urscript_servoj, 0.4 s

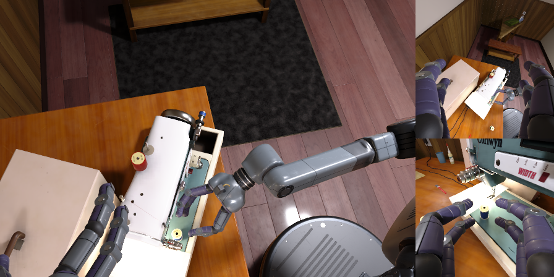R joints 21 10 -64 102 39 -39 72, 499 322 152, 19 88 -44, 98 -21 1, 43, tips 22 -31 176, 22 31 176, -22 31 176, -22 -31 176. L joints 10 77 45 85 -74 96 -109, 520 541 717, 73 -44 -53, -42 -89 16, 151, tips 22 88 176, 22 -88 176, -22 -88 176, -22 88 176. Torso joints 698. Camera 301 485 1254, 28 -31 -91, -72 -69 2
servoj([0.3586, 0.1818, -1.1109, 1.7778, 0.6886, -0.6725, 1.2544]) # right
rq_move(182) # right
set_thumb([0.022, -0.031, 0.176]) # right
set_index([0.022, 0.031, 0.176]) # right
set_middle([-0.022, 0.031, 0.176]) # right
set_ring([-0.022, -0.031, 0.176]) # right
servoj([0.1829, 1.3380, 0.7919, 1.4889, -1.2967, 1.6808, -1.9080]) # left
rq_move(0) # left
set_thumb([0.022, 0.088, 0.176]) # left
set_index([0.022, -0.088, 0.176]) # left
set_middle([-0.022, -0.088, 0.176]) # left
set_ring([-0.022, 0.088, 0.176]) # left
set_torso([0.698])

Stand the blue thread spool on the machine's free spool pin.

servoj([0.3589, 0.1671, -1.1133, 1.7564, 0.6823, -0.6657, 1.2529]) # right
rq_move(181) # right
set_index([0.022, 0.032, 0.176]) # right
set_middle([-0.022, 0.032, 0.176]) # right
servoj([0.1830, 1.3375, 0.7915, 1.4877, -1.2960, 1.6805, -1.9092]) # left
